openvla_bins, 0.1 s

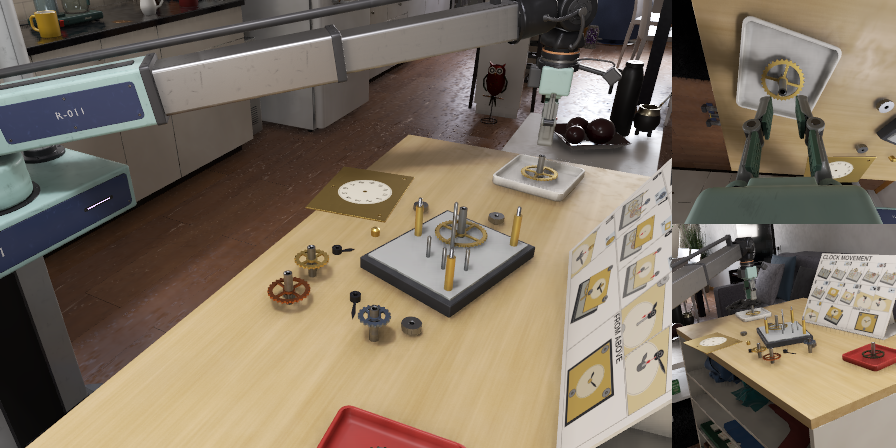R 400 -172 1071, 2 87 50, -34 47 -82, 27. Base. Camera 489, -1 -87 -50

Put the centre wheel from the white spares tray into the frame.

128 133 131 128 128 128 72 128 128 128
